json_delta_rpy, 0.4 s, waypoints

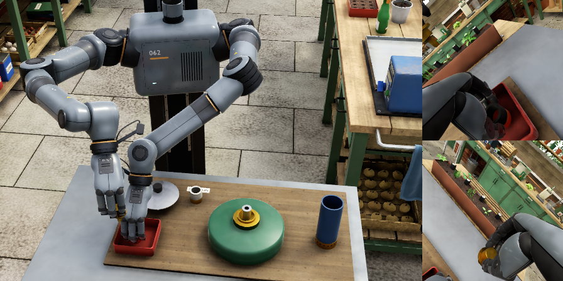R 708 -188 228, 1 0 -100, 100 2 1, 18, tips 17 28 124, 25 62 125, 6 62 125, -13 55 121. L 622 -167 51, -1 0 -100, -97 26 1, 35, tips 16 -19 124, 26 -71 125, 6 -70 125, -14 -62 121. Base. Camera 1660 -72 1143, -79 9 -61, 12 99 -1

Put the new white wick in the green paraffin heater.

{"right": {"position": {"x": 0.3, "y": 0.5, "z": -0.1}, "grip": 0.03, "thumb": {"thumb_x": 3.1, "thumb_y": 18.1, "thumb_z": -5.1}, "index": {"index_x": -1.0, "index_y": -12.6, "index_z": -4.2}, "middle": {"middle_x": 0.0, "middle_y": -4.4, "middle_z": -1.7}, "ring": {"ring_x": 0.5, "ring_y": 0.0, "ring_z": 0.0}}, "left": {"position": {"x": -14.5, "y": 19.5, "z": 35.8}, "grip": 0.61, "thumb": {"thumb_x": 0.0, "thumb_y": 10.6, "thumb_z": 0.1}, "index": {"index_x": 1.0, "index_y": -13.5, "index_z": 0.0}, "middle": {"middle_x": 0.0, "middle_y": -13.5, "middle_z": 0.0}, "ring": {"ring_x": -2.0, "ring_y": -20.7, "ring_z": 0.7}}}
